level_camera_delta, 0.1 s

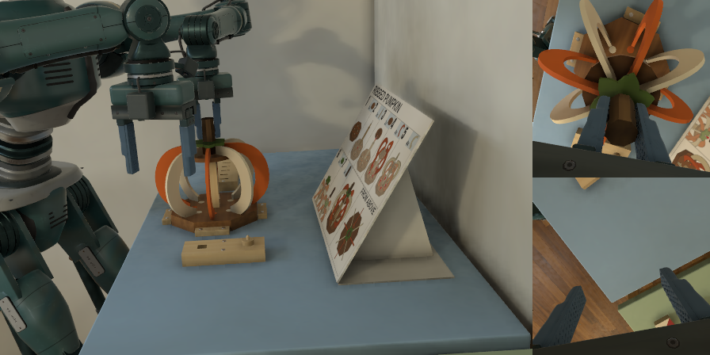R -168 226 829, 0 100 0, 95 0 -31, 82. L -137 264 1219, 0 100 0, 98 0 18, 26. Base. Camera 455, -2 29 96, 100 6 0

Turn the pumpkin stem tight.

R500500500 L500501500501502500474 B500500500
